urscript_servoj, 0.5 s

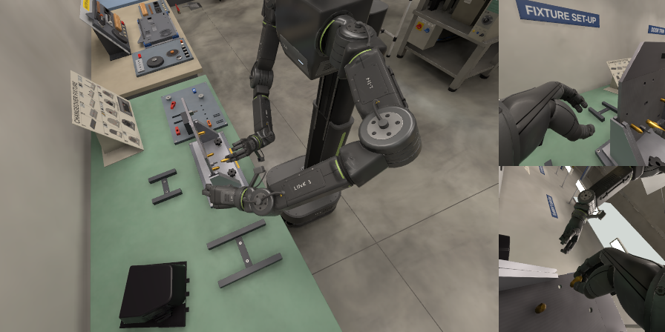R joints 20 -3 -74 70 -115 -53 79, 467 176 1046, 100 4 0, -3 68 73, 1, tips 12 33 104, 20 50 106, 5 43 103, -9 36 47, -18 35 43. L joints 94 72 -126 90 17 27 103, 538 304 1096, 11 -69 -71, -93 19 -33, 30, tips 12 -18 104, 20 -61 106, 5 -61 106, -8 -34 55, -18 -33 50. Torso joints 889. Base. Camera 518 687 1701, -13 -56 -82, -92 37 -11
servoj([0.3555, -0.0450, -1.2886, 1.2301, -2.0141, -0.9329, 1.3785]) # right
rq_move(253) # right
set_thumb([0.012, 0.033, 0.104]) # right
set_index([0.020, 0.050, 0.106]) # right
set_middle([0.005, 0.043, 0.103]) # right
set_ring([-0.009, 0.036, 0.047]) # right
set_little([-0.018, 0.035, 0.043]) # right
servoj([1.6363, 1.2606, -2.1984, 1.5748, 0.2905, 0.4762, 1.7966]) # left
rq_move(159) # left
set_thumb([0.012, -0.018, 0.104]) # left
set_index([0.020, -0.061, 0.106]) # left
set_middle([0.005, -0.061, 0.106]) # left
set_ring([-0.008, -0.034, 0.055]) # left
set_little([-0.018, -0.033, 0.050]) # left
set_torso([0.889])
set_base([0.000, 0.000, 0.0000])

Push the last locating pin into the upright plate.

servoj([0.5141, -0.1096, -1.4078, 1.0318, -1.9131, -1.0471, 1.4701]) # right
rq_move(255) # right
set_thumb([0.015, 0.044, 0.100]) # right
set_index([0.017, 0.037, 0.101]) # right
set_middle([0.005, 0.045, 0.104]) # right
set_ring([-0.009, 0.035, 0.047]) # right
set_little([-0.018, 0.034, 0.044]) # right
servoj([1.6365, 1.2632, -2.1981, 1.5780, 0.2903, 0.4761, 1.7952]) # left
set_thumb([0.012, -0.017, 0.104]) # left
set_little([-0.017, -0.033, 0.050]) # left
set_base([0.000, 0.000, 0.0002])
